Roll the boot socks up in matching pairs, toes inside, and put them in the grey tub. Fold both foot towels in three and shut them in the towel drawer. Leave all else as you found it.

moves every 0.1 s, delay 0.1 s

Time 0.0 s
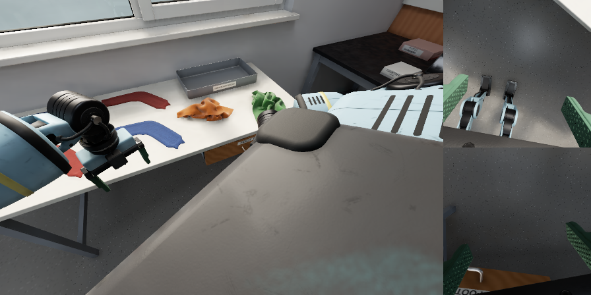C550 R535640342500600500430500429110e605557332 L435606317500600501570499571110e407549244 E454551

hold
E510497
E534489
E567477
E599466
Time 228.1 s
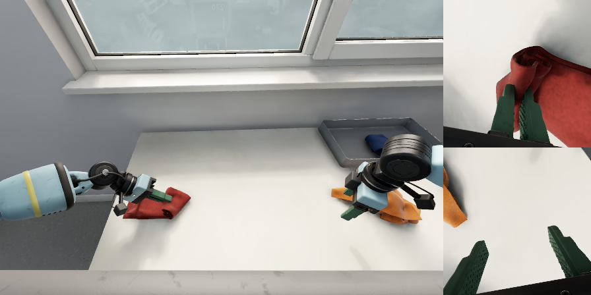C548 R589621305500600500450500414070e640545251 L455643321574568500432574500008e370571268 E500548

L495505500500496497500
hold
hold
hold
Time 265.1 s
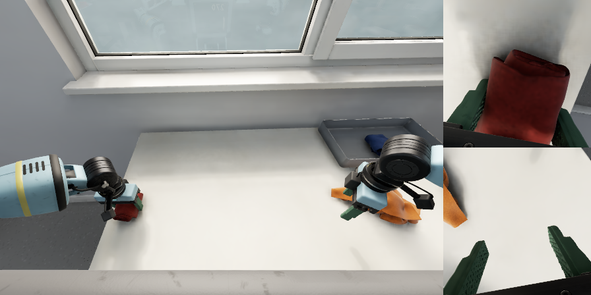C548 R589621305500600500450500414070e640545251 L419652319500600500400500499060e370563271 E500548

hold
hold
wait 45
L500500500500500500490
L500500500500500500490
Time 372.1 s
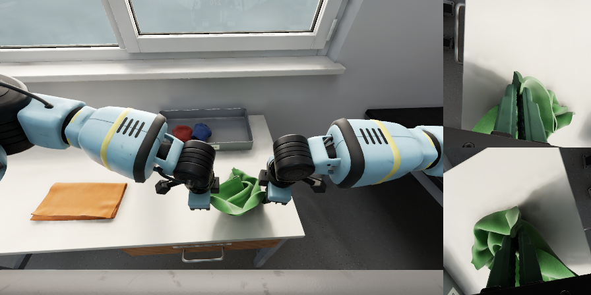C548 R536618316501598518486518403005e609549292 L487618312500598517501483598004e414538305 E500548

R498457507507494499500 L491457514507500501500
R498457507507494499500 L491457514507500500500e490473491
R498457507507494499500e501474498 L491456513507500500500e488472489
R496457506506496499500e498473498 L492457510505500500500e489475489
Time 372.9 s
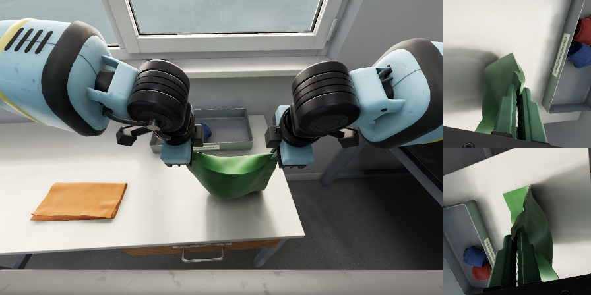C548 R533578321500594535498535406004e609526290 L479578322501594535502465594004e403514295 E500548

R495456506504500500500e494476497 L494456506504500500500e494479487
R495457506504500500500e493476497 L493456506504500500500e495480487
R496457506504500500500e493478497 L493456506504500500500e496481487
R496456506504500500500e492479497 L493457506504500500500
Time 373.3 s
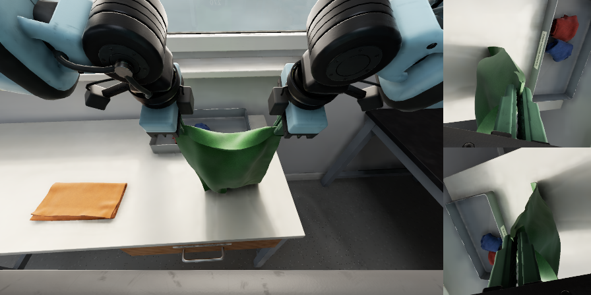C548 R531559324500591540498540409004e606516288 L476558324501592540502460592004e400505289 E500548

R495456507504500499500e491479496 L493456507504499500500e498489492
R495457507504500499500e490479496 L493456507505499500500e498486489
R496460506504500500500 L493461506504500501500e499484488
R497473503 L496474503
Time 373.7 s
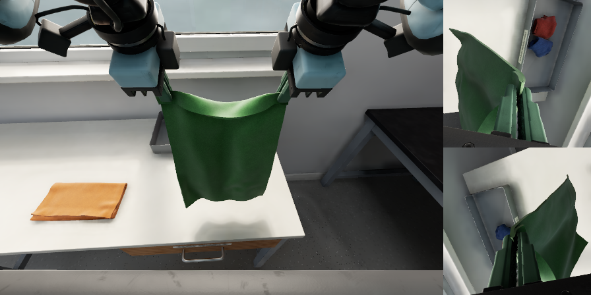C548 R529540326501589545499545411004e602507287 L473540327501589546501454589004e398499284 E500548

R500491501502500500500 L500491501501500500500
hold
hold
hold
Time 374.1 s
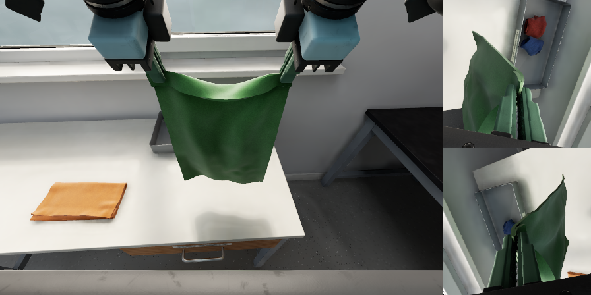C548 R529535327501588547499547412004e601506286 L473535328501588547501453588004e398498284 E500548

hold
hold
hold
hold
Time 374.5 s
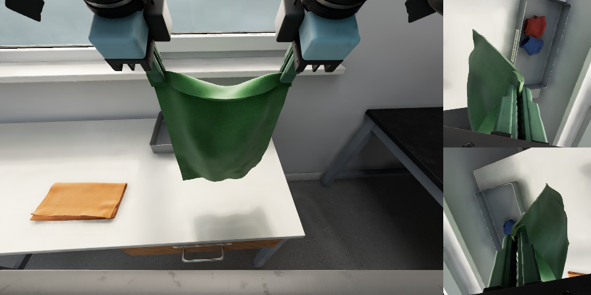C548 R529535327501588547499547412004e601506286 L473535328501588547501453588004e399498284 E500548

hold
hold
hold
hold
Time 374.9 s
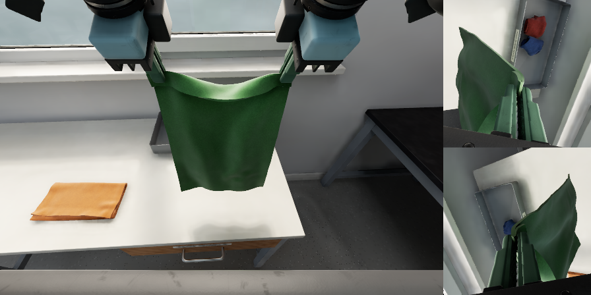C548 R529535327501588547499547412004e601506286 L473535328501588547501453588004e399498284 E500548

hold
hold
hold
hold
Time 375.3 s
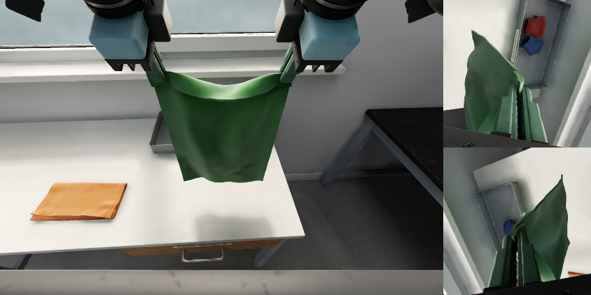C548 R529535327501588547499547412004e601506286 L473535328501588547501453588004e399498284 E500548

hold
hold
hold
hold
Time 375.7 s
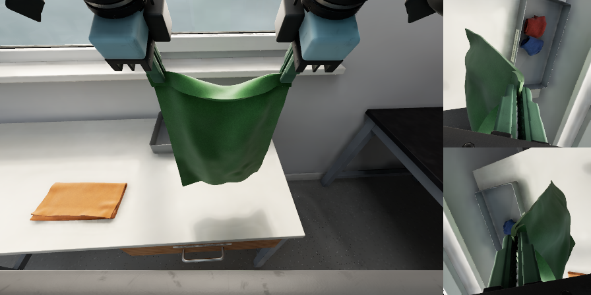C548 R529535327501588547499547412004e601506286 L473535328501588547501453588004e399498284 E500548

hold
hold
hold
hold
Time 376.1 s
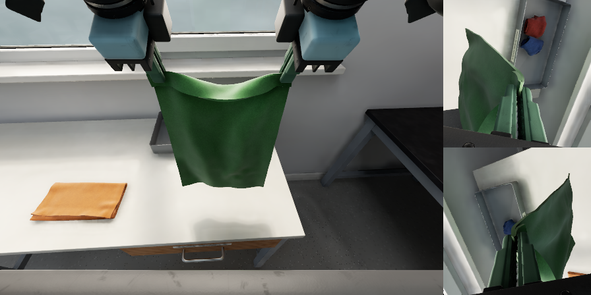C548 R529535327501588547499547412004e601506286 L473535328501588547501453588004e399498284 E500548

hold
hold
hold
hold
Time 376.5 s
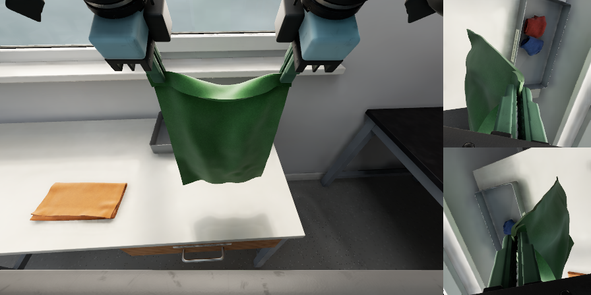C548 R529535327501588547499547412004e601506286 L473535328501588547501453588004e399498284 E500548

hold
hold
hold
hold
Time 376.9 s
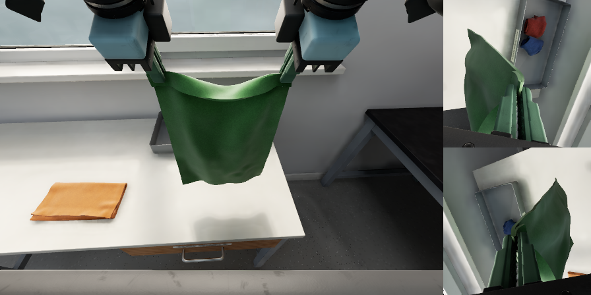C548 R529535327501588547499547412004e601506286 L473535328501588547501453588004e399498284 E500548

hold
hold
hold
hold
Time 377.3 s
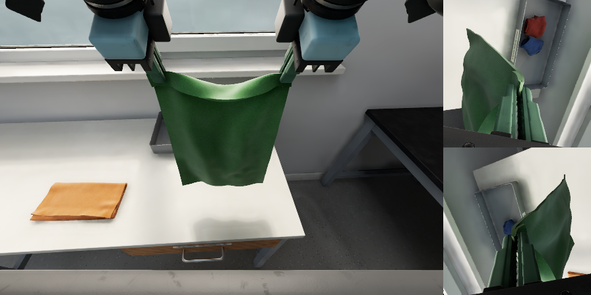C548 R529535327501588547499547412004e601506286 L473535328501588547501453588004e399498284 E500548

hold
hold
hold
hold
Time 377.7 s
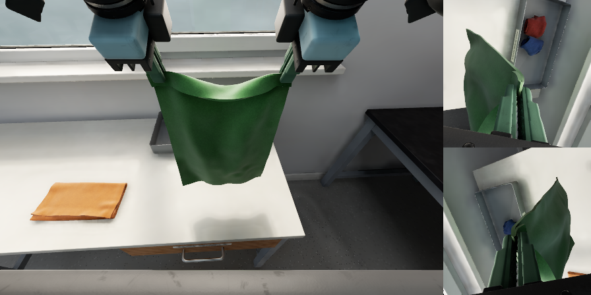C548 R529535327501588547499547412004e601506286 L473535328501588547501453588004e399498284 E500548

hold
hold
hold
hold
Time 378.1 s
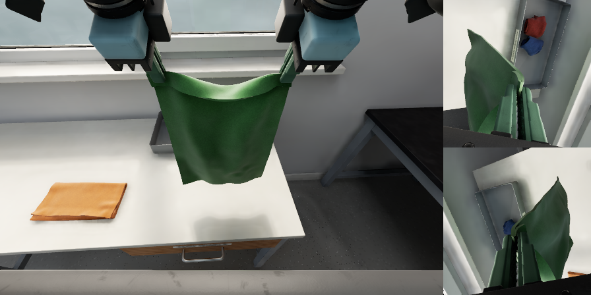C548 R529535327501588547499547412004e601506286 L473535328501588547501453588004e399498284 E500548

hold
hold
hold
hold
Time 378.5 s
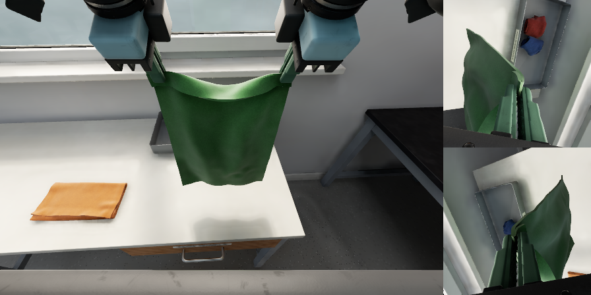C548 R529535327501588547499547412004e601506286 L473535328501588547501453588004e399498284 E500548

hold
hold
hold
hold
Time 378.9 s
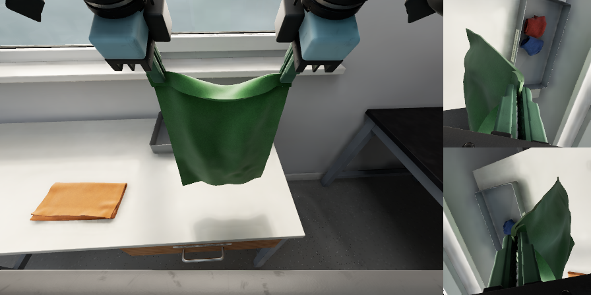C548 R529535327501588547499547412004e601506286 L473535328501588547501453588004e399498284 E500548

hold
hold
hold
hold
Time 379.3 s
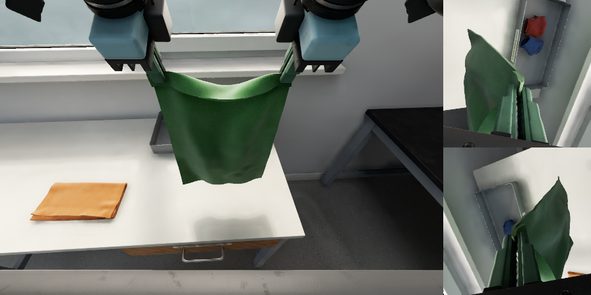C548 R529535327501588547499547412004e601506286 L473535328501588547501453588004e399498284 E500548

hold
hold
hold
hold
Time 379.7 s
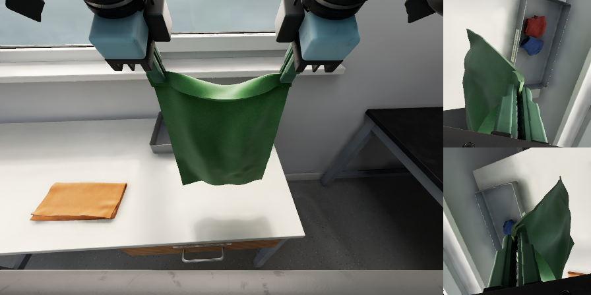C548 R529535327501588547499547412004e601506286 L473535328501588547501453588004e399498284 E500548

hold
hold
hold
B501501500
B506505504
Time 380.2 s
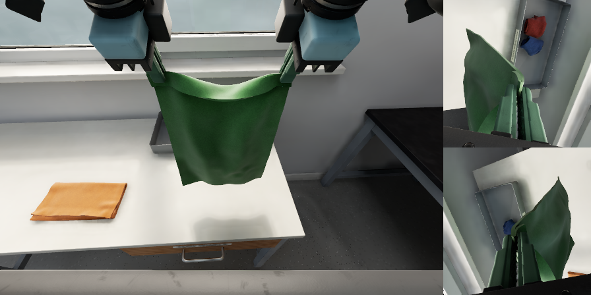C548 R529535327501588547499547412004e601506286 L473535328501588547501453588004e399498284 E500548

B515513510
B523519515
B524520516
B518514512
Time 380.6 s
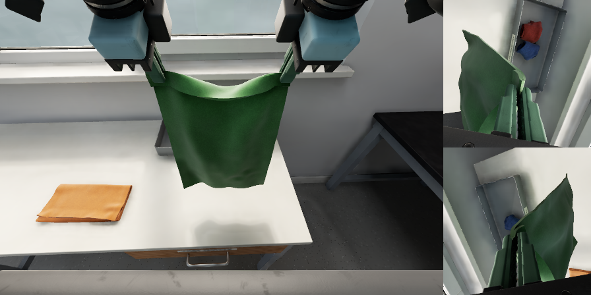C548 R529535327501588547499547412004e600506289 L473535328501588547501453588004e397498284 E500548

R501499498500500500500
hold
R505498494
hold
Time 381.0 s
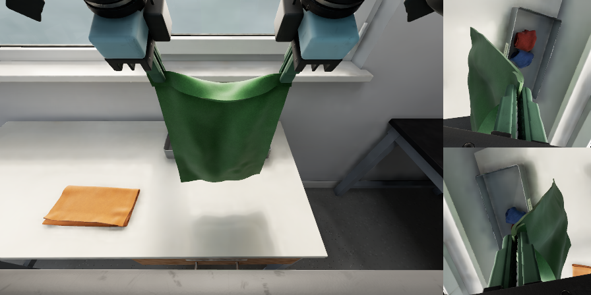C548 R528535327501588547498547412004e601506287 L473535328501588547502453588004e398498284 E500548

hold
hold
hold
hold
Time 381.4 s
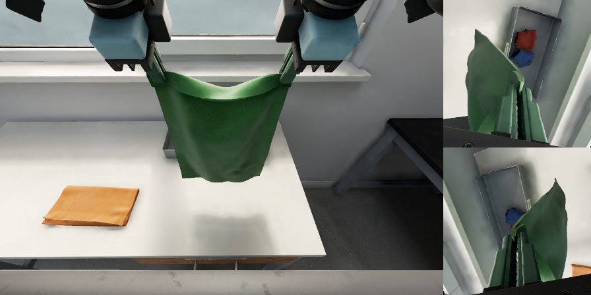C548 R529536327501588547499547412004e602506286 L473536328501588547501453588004e399498283 E500548

hold
hold
hold
hold
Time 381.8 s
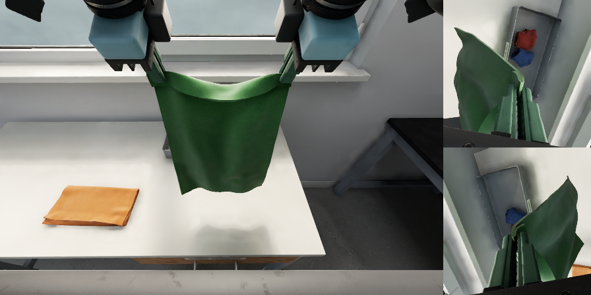C548 R529535327501588547499547412004e601506286 L473535328501588547501453588004e399498284 E500548

R500504511 L499504511
R499509523 L497509522
R499512529 L496512528
R499511528 L496511528
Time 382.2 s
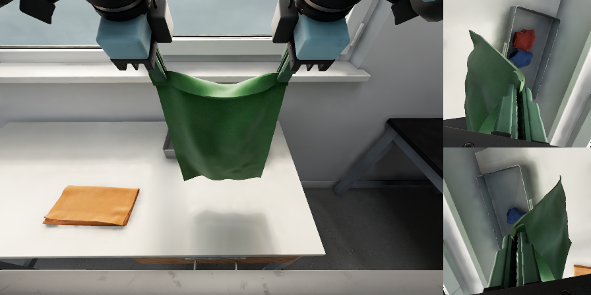C548 R528538333501588547499547412004e600509289 L472538334501589546501454589004e399501286 E500548

R499510527501499500500 L496510526
R499510526 L496510526501499500500
R499510527 L496510526
R499511528e492505506 L496511527
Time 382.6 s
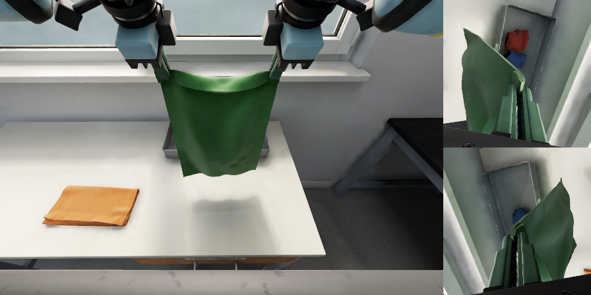C548 R528542343500588547499547412004e598512292 L471542344501589547501453589004e400504289 E500548

R499511527e492503505 L496511527
R499510526e492506506 L497510526e507506507
R499511524 L498511523e506506506
R500511521 L499511521e507505506
